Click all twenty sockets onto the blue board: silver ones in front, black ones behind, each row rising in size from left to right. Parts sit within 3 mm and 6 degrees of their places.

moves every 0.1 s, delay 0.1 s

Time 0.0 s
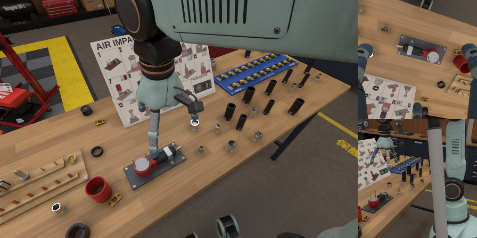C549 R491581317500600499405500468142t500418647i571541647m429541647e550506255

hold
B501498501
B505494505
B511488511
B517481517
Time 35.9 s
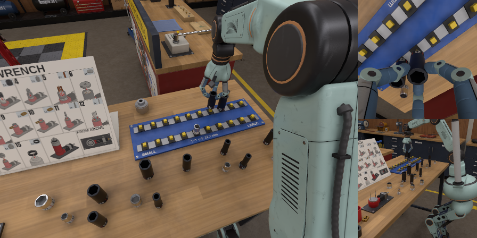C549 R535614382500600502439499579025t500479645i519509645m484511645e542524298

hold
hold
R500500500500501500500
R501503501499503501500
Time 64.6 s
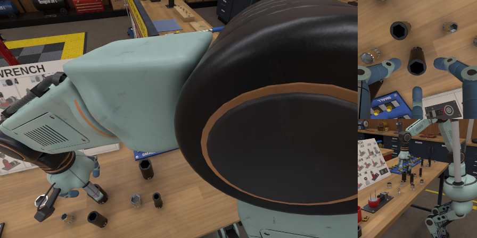C549 R439618291500600500419500559059t500462646i533519647m468518646e515517270

hold
R500508500t500509500i491495499m508496500
R500516500t500511500i489494499m510494500
R501518501t500512500i489494500m510494500
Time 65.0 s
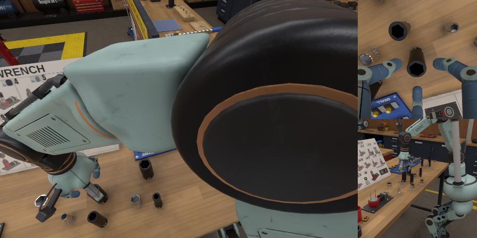C549 R439620291500600499419500559051t500467646i529517647m471517646e514517270

R500516501t500502499i497498499m502499499
R500510500t500510497i488493495m512493495
R500505500501500500500t500503499i497498499m503498499
Rt500512496i486492494m514492494
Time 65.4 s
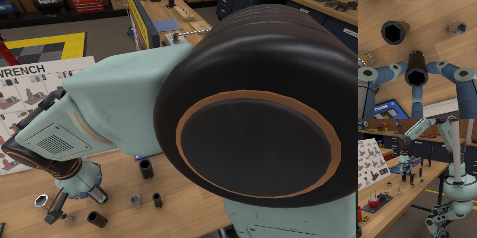C549 R439626291500600500419500559032t500475645i520512645m479512645e512519271

Rt500520491i477487487m523487487
Rt500524488i472484482m528484482
hold
Rt500522489
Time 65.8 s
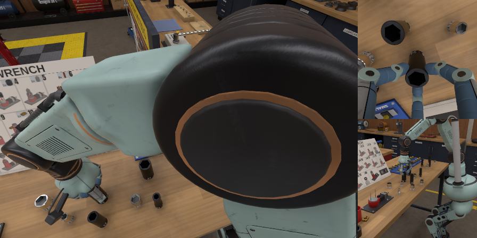C549 R439626291500600500419500559028t500477645i518511645m481511644e512519271

Rm526484483
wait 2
R500490500
R501478500
R502464501
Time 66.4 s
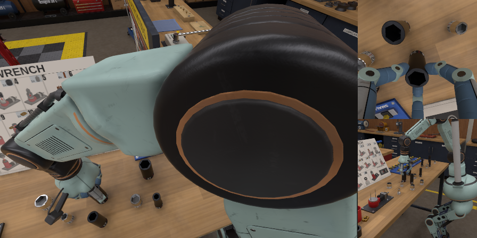C549 R439625291500600500419500559028t500477645i519510645m482511644e512518270

R505453503500500501500
R516457512500498501500
R528467523501495500500
R537481531501493500500
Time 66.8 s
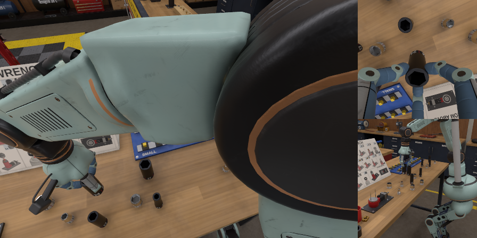C549 R443608294499600500418499558028t500477645i519510645m482511644e521514268

R540490533500493500500
R542494534500493499500
R542494535501493499500
R542494535501492499500i472486483m524483484
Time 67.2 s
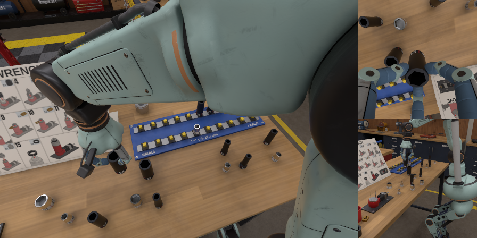C549 R459602307498600500413499549028t500477645i519510645m482511644e532511267

R542494534500492499500
R542494534500492499500
R541494534501493499500
R542494535501493499500
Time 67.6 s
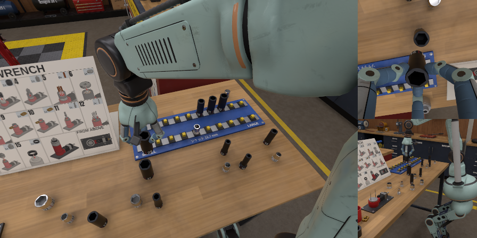C549 R477600322498600500408499538028t500477645i519510645m482511644e539509266

R543494535501492499500
R543494535501492499500
R542494534501493499500
R541494534500493499500
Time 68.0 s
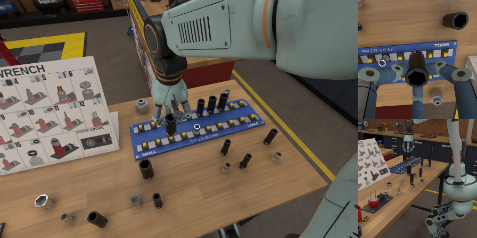C549 R496598337498600500404498527028t500477645i519510645m482511644e541509266

R541494534500492499500
R542494536501492499500
R542495535501493499500
R542494535501493499500
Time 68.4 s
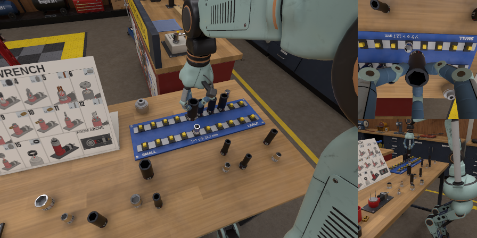C549 R514595352498600500401498516028t500477645i519510645m482511645e541511272

R542494534500493499500
R542494535500492499500i472486482m524482483
R542494535501492499500
R542494534501492499500
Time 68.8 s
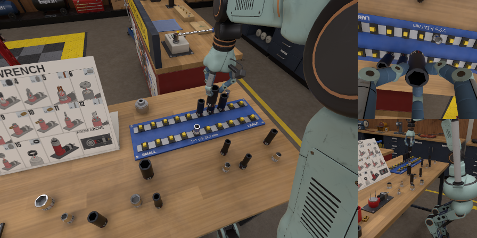C549 R532593367498600499400498505028t500477645i519510645m482511644e543514282

R542495534501493500500
R542497535500494500500
R540502533500495499500
R530519525
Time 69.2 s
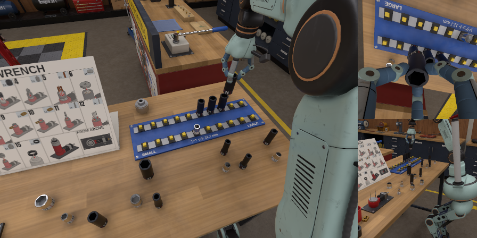C549 R550591382498600499400498494028t500477645i518511645m481511644e548521295

R519536516
R508543507
R502542502
R500533500
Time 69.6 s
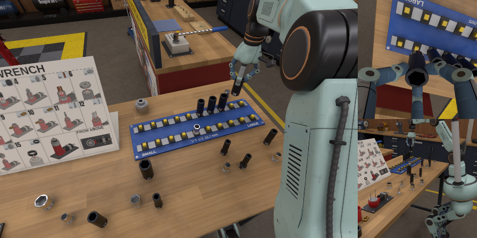C549 R560604390498600499400498492028t500477645i518511645m481511644e551528304

R499520499
R499509499
hold
R500499500
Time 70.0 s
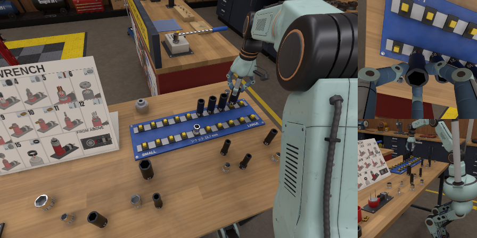C549 R560615389499600500400499492028t500477645i518511645m481511644e551530306

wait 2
R500501500
R500502500
R499503499
R499503499500500499500
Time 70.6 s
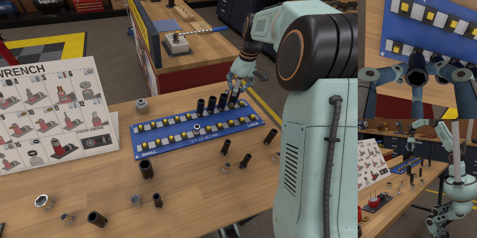C549 R560615390499600500400499492028t500477645i518511645m481511644e551530306

R499503500
R500504500
R500505499
R500505499
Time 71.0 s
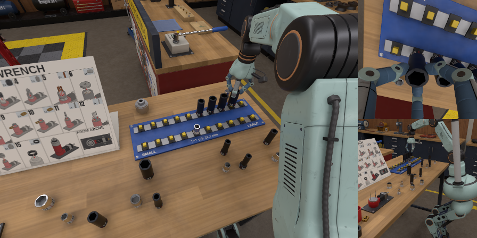C549 R560617390500600500400500492028t500477645i518511645m481511644e551530306

R500505500
R500506500
R500507500
R500507500
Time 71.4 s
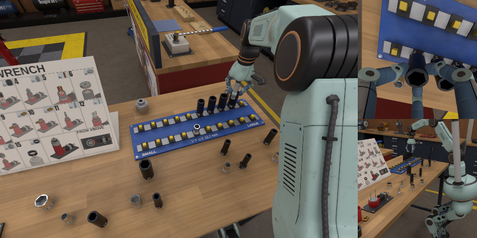C549 R560619389500600500400500492028t500477645i518511645m481511644e551530307

R500509500
R500511500
R500511500
R500511500
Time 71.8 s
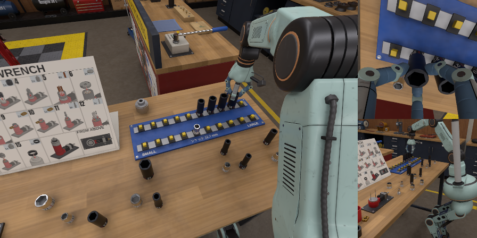C549 R560621390500600500400500492027t500477645i518511644m481511644e551531307

R500514500i474485483m527485483
R500499501
hold
hold
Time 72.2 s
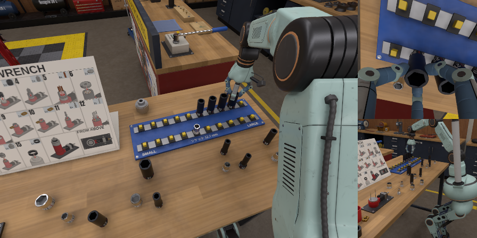C549 R560621390500600500400500492028t500477645i518510644m481511644e551531308

hold
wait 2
R500499499
R500497499
hold
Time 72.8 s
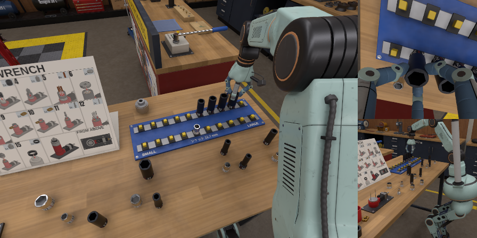C549 R560621389500600500400500492028t500477645i518510644m482511644e551531307

hold
R500498500t500512495i485492493m514491493
R500497500t500499500i499500500m501500500
R500490500t500498500i502501500m498501500
R500482501t500496500i503502500m497502500
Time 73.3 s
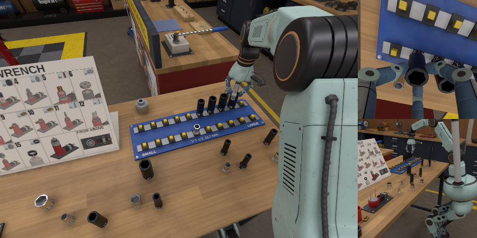C549 R560620389500600500400500492031t500476646i520511645m481512645e551531307

R500474507500503500500t500493500i507503500m493504500
R499473515500508500500t500493501i508504501m492504501
R499486529500511500500i506504501
R498503540500512500500
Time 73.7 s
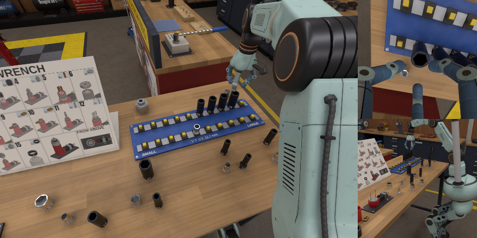C549 R560609395500600500400500500045t500469646i526515646m474515646e551531308

R498520540500512500500m498501501
R499530533500511500500t500499500i501501500
R500533521500509500500
R500533511501506500500
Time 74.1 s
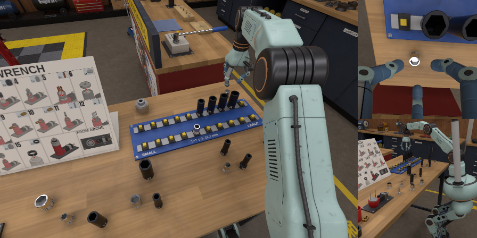C549 R559618409500600499401500517050t500467646i528516646m471517647e553548322

R499526505
R499517501
R500508500
hold
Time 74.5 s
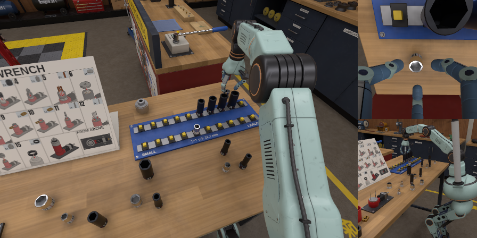C549 R559628411500600500402500520050t500467646i529517646m471517647e553554325

hold
R501508501t500505500i496497500m505497500
R501516501t500511500i491494500m510494500
R501519501t500511500i491494500m511494500
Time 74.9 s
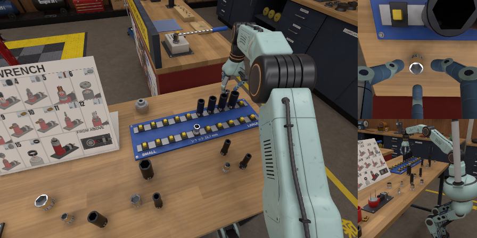C549 R559630412500600500402500520046t500469646i527516646m473516647e553554325

R501517500t500511500i490494500m510494500
R501511500t500503499i496498499m504497498
R500504500t500510496i487493494m513492493
R500501500t500502499i497499499m504498498
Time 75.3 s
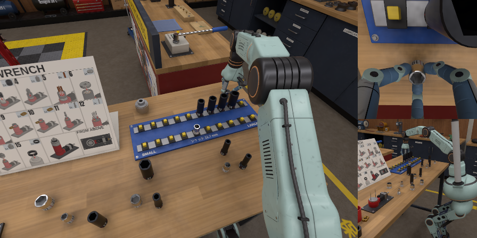C549 R559636412500600500402500520024t500480646i518510646m483510646e553556326

Rt500510496i488493494m513493494
Rt500517492i479488488m522487487
Rt500522489i474485483m527484482
Rt500521489
Rt500520489
Ri476487484m524486483
Rt500518490i477487485m524486484
R500498500t500519489i476487484
R500490500t500520489i475486483m525485482
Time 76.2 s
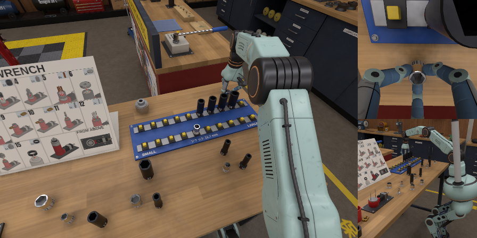C549 R559636412500600500402500520018t500483645i515508645m486508645e553556326

R500479500
R499466499500498500500
R498455496500496500500
R494451489500494500500
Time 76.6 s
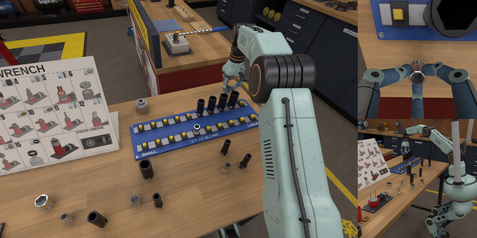C549 R559628412500600500402500519018t500483645i515509645m486508645e553554325

R490455480499492500500
R484463469499490500500
R479475461500490500500
R476485455500491500500
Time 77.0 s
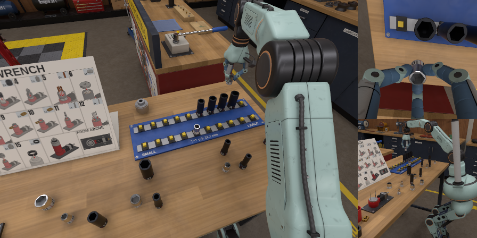C549 R555609403500600500400500508018t500483645i515509645m486508645e550541316

R475493453499491500500
R475498454499491500500
R475500454499491500500
R475502453499490500500
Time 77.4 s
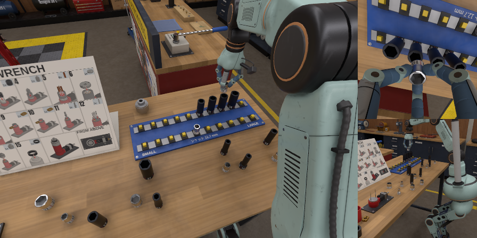C549 R544605384500600501400500494018t500483645i515509645m486508645e545524298

R476506454499490500500
R478515457499491500500
R480524462500493500500
R486532474500496500500
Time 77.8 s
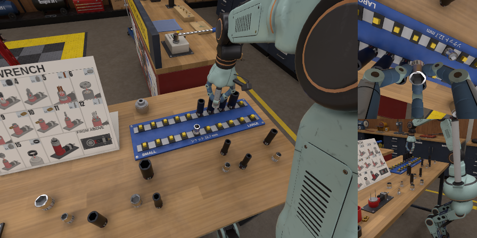C549 R534608364500600501402501479018t500483645i515509645m486508645e543515283

R492536486
R497530495
R499520499
R500510500
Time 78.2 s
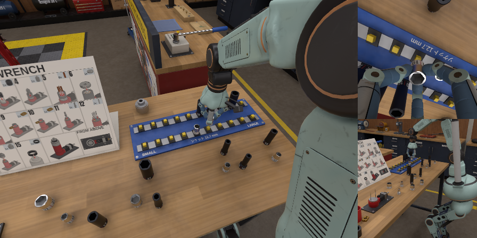C549 R530622356501600501403501476018t500483645i515509645m486508645e542514282

hold
hold
hold
R500501500
R500503500500499501500
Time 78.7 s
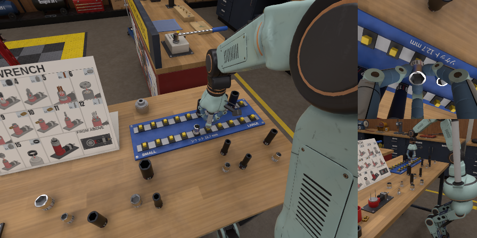C549 R530625356500600501403501476018t500483645i515509645m486508645e541515283

R500505500
R501505501499499501500
R500505501
R500505500
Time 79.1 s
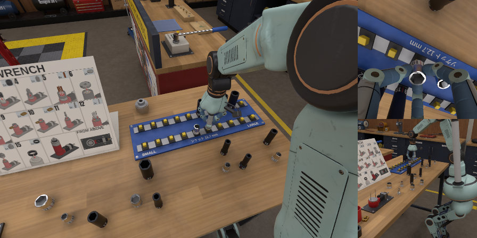C549 R530627356499600500403499475018t500483645i515509645m486508645e541516284

R500506499
R500506500
R500507500
R500507500
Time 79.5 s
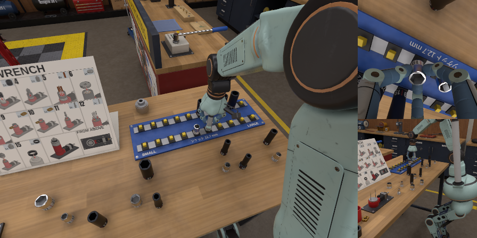C549 R530629356499600500403499475018t500483645i515509645m486508645e541516286

R500509500
R500510500500500500500
R500511500
R500511500
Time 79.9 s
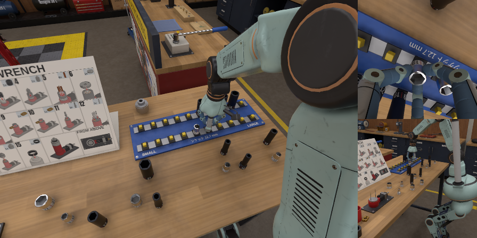C549 R530631357499600500403499475018t500483645i515509645m486508645e541517287

R500500501500500500500
hold
hold
hold
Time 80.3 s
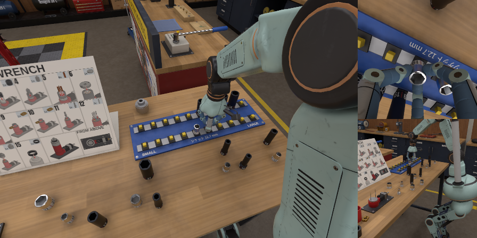C549 R530630356499600500403499475018t500483645i515509645m486508645e541517286

hold
hold
R500501500
R500499500
R500498500
hold
R500498500
hold
hold
R500500500
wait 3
R500499500t500512494i484491491m516490491
R500496500t500502499i497498499m503498499
R500489500499500500500t500498500i501501500m499501500
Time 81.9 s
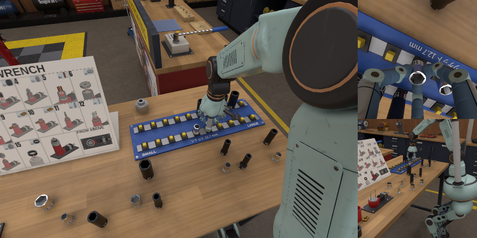C549 R530630356499600500403499475018t500483645i515509645m486508645e541516286

R500481499499501499500t500497500i503502500m497502500
R503472490500505499500t500492500i506504500m493504500
R506470479500510500500t500490500i509505500m490505500
R509478466500513500500t500492501i508504501
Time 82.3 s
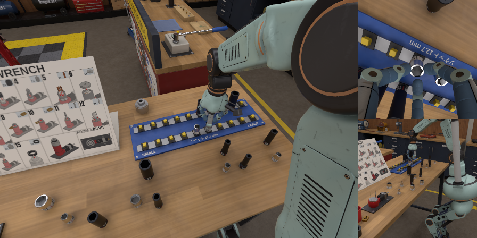C549 R530623355500600500403500478026t500479645i518511645m483510646e542514281

R511488457499515500500t500495501m495503501
R512495453499515500500
R513500452499515500500m499501501
R513506453499515500500
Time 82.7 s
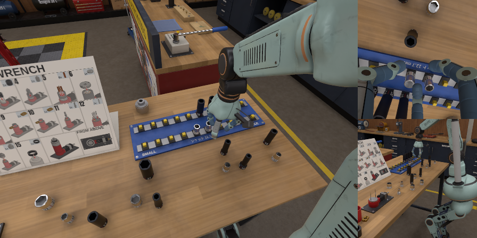C549 R535616338500600500400500499043t500470646i526514646m474515646e545508263

R513511455499515500500
R510518464499510500500
R506522474499506499500i500501500
R503521487
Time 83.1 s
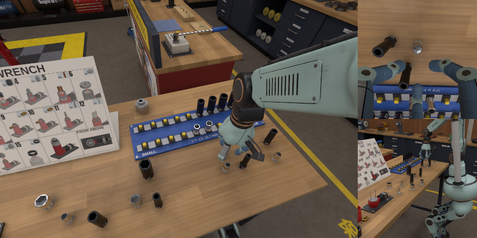C549 R540621319499600500402499519044t500470646i526514646m474515647e547506249

R501516496
R501510499
hold
R500500500
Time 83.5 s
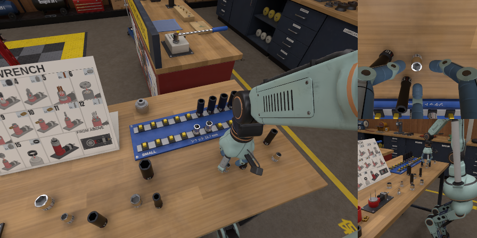C549 R541628315500600500402500521044t500470646i526515646m474515647e546506251

hold
hold
hold
R500507500t500512500i490494500m511494500
R500515499
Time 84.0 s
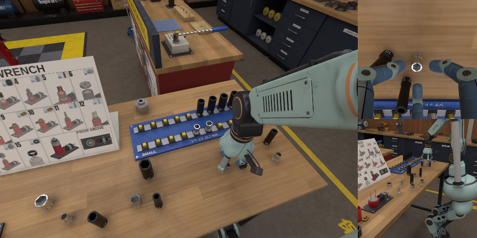C549 R541628315500600500402500521044t500470646i526515646m474515647e546506252

R501518499t500512500i490494500m511493500
R501515500t500503499i497498499m504497498
R500510500t500509496i489493495m512493494
R500504500501500501500t500516492i481489488m520489487
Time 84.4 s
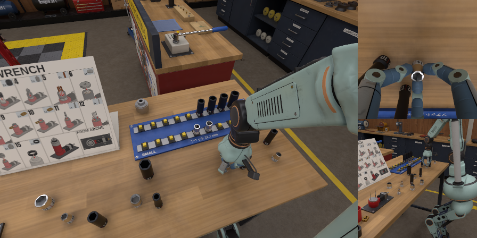C549 R541635315500600499402500521020t500482646i516509646m485508646e546507257

R500501500t500518491i478487486m522487486
hold
Rt500512494i485490491m517491490
hold
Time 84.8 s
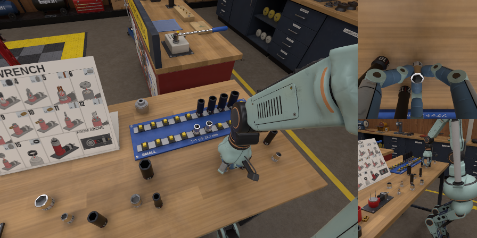C549 R541636315499600500402499521014t500485645i512508645m487506645e546507258

Rm518492490
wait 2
R497492503
R491483507
R480480518500503500500
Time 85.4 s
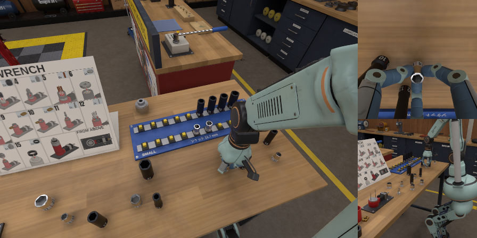C549 R541634316499600500402499521014t500485645i512508645m487506645e546507257

R469481529500505500500i486489491m518493490
R462485535499506500500t500515492i484487489m520491488
R460487536499506500500t500517491i482486487m523490486
R460489536500506500500t500519490i479485485m525488484
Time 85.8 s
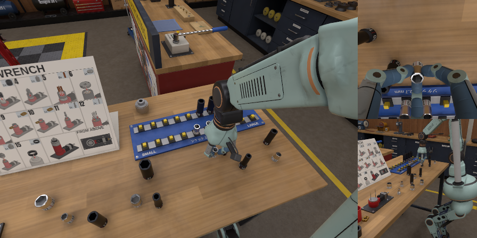C549 R529626327500600500404500527014t500485645i513508645m487507645e545508262

R460491536501506501500
R463494534501505501500m524489484
R468498530500504501500
R477504520
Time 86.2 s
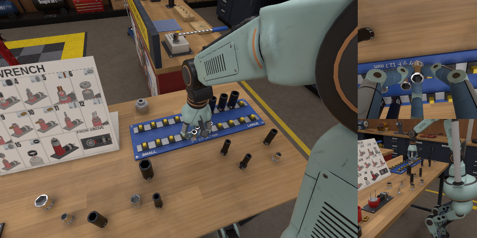C549 R512622342501600500406501535013t500486645i513508645m488506645e539512275

R487509511
R495507505
hold
hold
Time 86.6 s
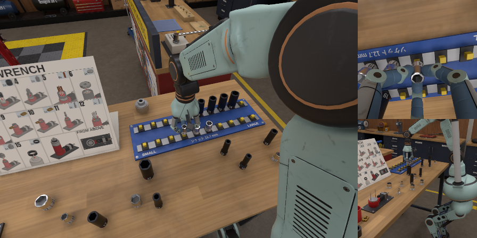C549 R505625348500600499407501537013t500486645i513508645m488507645e536515282

hold
R501501500
R501502500501501499500
R500503501500501498500
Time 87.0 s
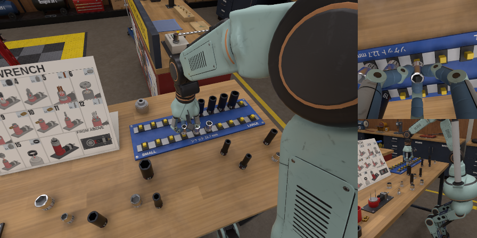C549 R505625348500600500407500537013t500486645i513508645m488507645e536515282

R500503501500501497500
R500504501
R500504500
R500505499
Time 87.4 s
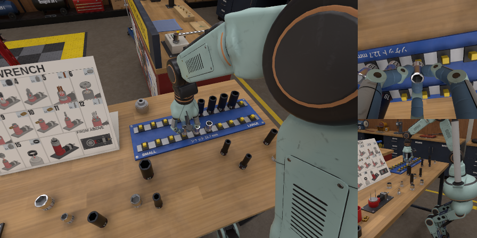C549 R505627348503600500408503538013t500486645i513508645m488507645e535516283

R500505500
R500506500
R500507500
R500507500
